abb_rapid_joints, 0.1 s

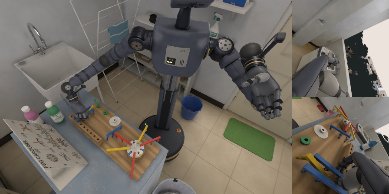R joints -14 47 25 74 88 -76 -103, 374 -551 87, 21 -10 -97, 45 89 1, 17, tips 15 31 125, 23 63 126, 7 63 125, -10 40 66, -21 39 59. L joints 57 41 -12 139 28 -103 145, 515 246 657, 85 -52 4, -50 -80 34, 96, tips 15 12 123, 21 -106 124, 4 -106 125, -13 -107 122, -28 -104 102. Torso joints 918. Base. Camera 876 -25 1003, -64 -12 -76, -21 98 2
T_ROB_R: MoveAbsJ [-13.7,47.3,24.8,74.4,87.7,-76.4,-102.9], vmax, fine, tool0;
T_ROB_R: g_MoveTo 16.6;
T_ROB_R: Set_thumb [15.0,31.3,124.8];
T_ROB_R: Set_index [23.5,63.0,125.9];
T_ROB_R: Set_middle [6.5,62.9,125.5];
T_ROB_R: Set_ring [-10.0,40.5,66.2];
T_ROB_R: Set_little [-21.4,39.4,59.4];
T_ROB_L: MoveAbsJ [57.0,41.4,-12.3,138.8,28.3,-102.8,144.9], vmax, fine, tool0;
T_ROB_L: g_MoveTo 96.0;
T_ROB_L: Set_thumb [15.0,12.0,123.1];
T_ROB_L: Set_index [21.1,-105.6,124.2];
T_ROB_L: Set_middle [4.0,-106.2,125.3];
T_ROB_L: Set_ring [-12.6,-106.9,121.5];
T_ROB_L: Set_little [-28.2,-104.4,102.2];
Set_torso [917.6];
Set_base [0.0,0.0,0.0];

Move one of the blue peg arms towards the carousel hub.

T_ROB_R: MoveAbsJ [-13.7,47.3,24.9,74.5,87.7,-76.4,-102.8], vmax, fine, tool0;
T_ROB_R: g_MoveTo 8.5;
T_ROB_R: Set_thumb [14.9,37.3,124.8];
T_ROB_R: Set_index [23.5,56.0,125.9];
T_ROB_R: Set_middle [6.5,57.8,125.5];
T_ROB_R: Set_ring [-10.0,40.4,66.4];
T_ROB_R: Set_little [-20.8,39.6,58.6];
Set_base [0.1,0.0,0.0];
